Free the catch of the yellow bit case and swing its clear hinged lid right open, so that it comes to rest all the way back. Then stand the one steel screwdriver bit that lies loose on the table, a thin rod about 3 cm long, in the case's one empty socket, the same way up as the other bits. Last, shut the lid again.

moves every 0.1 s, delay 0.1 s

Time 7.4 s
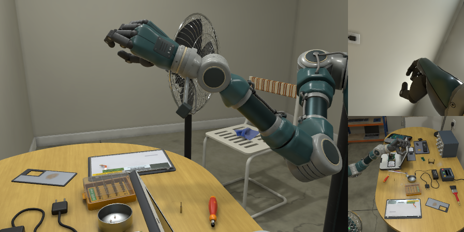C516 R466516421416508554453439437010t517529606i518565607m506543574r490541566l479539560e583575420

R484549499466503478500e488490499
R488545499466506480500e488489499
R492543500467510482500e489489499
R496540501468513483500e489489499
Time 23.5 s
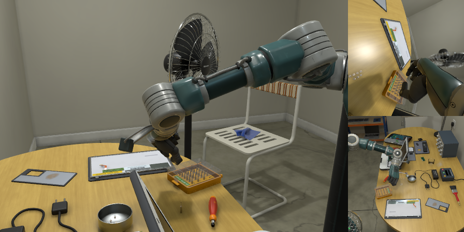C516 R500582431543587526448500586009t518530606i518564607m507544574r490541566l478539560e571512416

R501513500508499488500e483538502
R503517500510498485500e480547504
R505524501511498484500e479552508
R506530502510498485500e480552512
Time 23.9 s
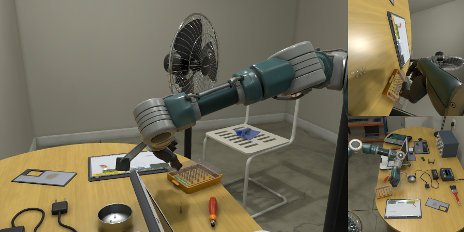C516 R500586432554576535446500584009t518530606i518564607m507544574r490541566l478539560e565524417

R507528503506499490500e487543509
R506521504e497527505
R507510504e504514499
R507503504e505508497
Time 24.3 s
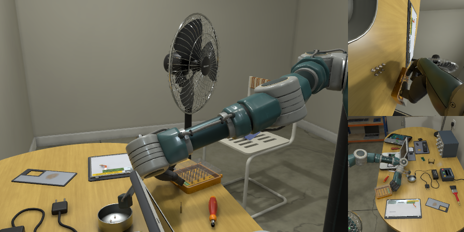C516 R503597433564564543445500583009t518530606i518564607m507544574r490541566l478539560e562541419

R505499503
hold
hold
hold
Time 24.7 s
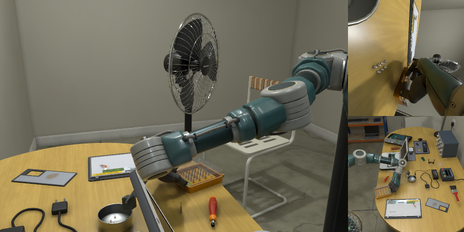C516 R504598434564564542445500583009t518530606i518564607m507544574r490541566l478539560e564542418

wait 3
R499498501500502500500
R498498501500503500500
R500499502
R503500503
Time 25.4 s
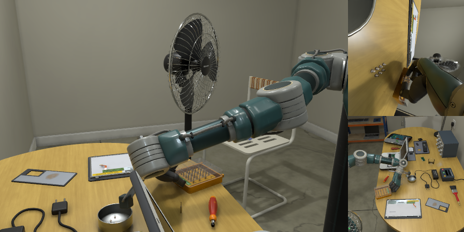C516 R503597434565564541447500585009t518530606i518564607m507544574r490541566l478539560e562542419

R505500502
R504500502t500502500i500498500
R504500502t500505500i500496500
R504500503i500496500
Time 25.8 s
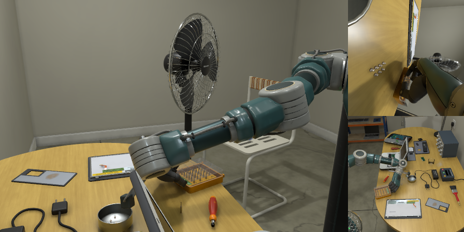C516 R504598434565564541447500585008t518531606i518563607m507544574r490541566l478539560e563542418

R504499502i501496500
R504499502i501496500
Rt500500499i500498499
R503500502t501505496i501494496m500500498r500500498l501501498
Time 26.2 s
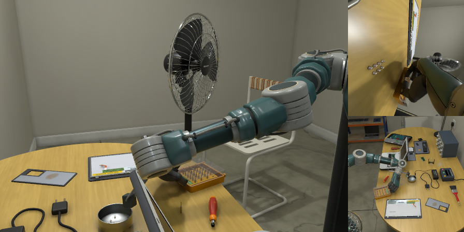C516 R505598435565564541447500585004t518533607i519560608m507544574r490541566l478539560e564542417

Rt501511494i502490494m500500497r500500497
Rt501512494i502489494m500500497l501500497
Rt501513494i502487494m500500497r500500497l501500498
Rm500500497r500500497l500500498
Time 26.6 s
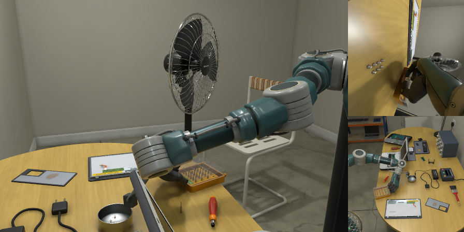C516 R506598435565564541447500585004t518533606i518560608m507544571r490541563l479540557e565542417

Rm500500497r500500497l500500498
R502499501498501502500i503487493m500500497r500500497l500500498
R502498501496500506500
R502497501494500509500m500500497r500501497l500501498e513486492
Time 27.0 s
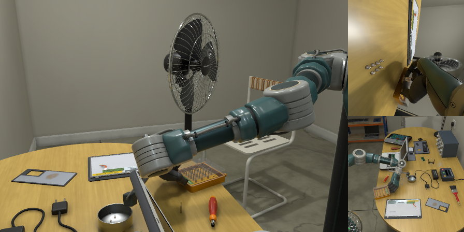C516 R506598435564566539448500585000t518535606i521557607m507544567r490540560l479540554e565542417

R503496501494500511500t501508497i500494498m500500497l500501498e515480491
R502496501493500512500i499494498l500501498e513477491
R502498501494500511500t499498503i497500504m499500510r500499508l500499507
R502498501494500510500t499501503
